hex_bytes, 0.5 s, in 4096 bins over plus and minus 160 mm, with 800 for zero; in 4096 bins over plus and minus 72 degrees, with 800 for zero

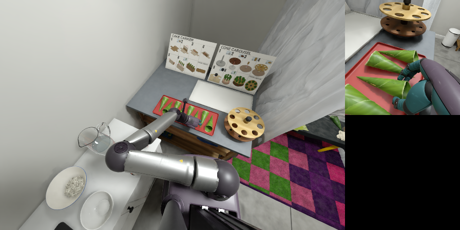R 158 729 405, 19 88 43, 91 0 -41, 36, tips 15 21 124, 24 71 125, 6 73 125, -10 42 56, -22 42 51. Base. Head 8 58. Camera 760, 0 85 53, 100 0 0

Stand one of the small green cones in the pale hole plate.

94B8E65EB7D978A767C91800800800800800800800800800800800800800800800800800800800800
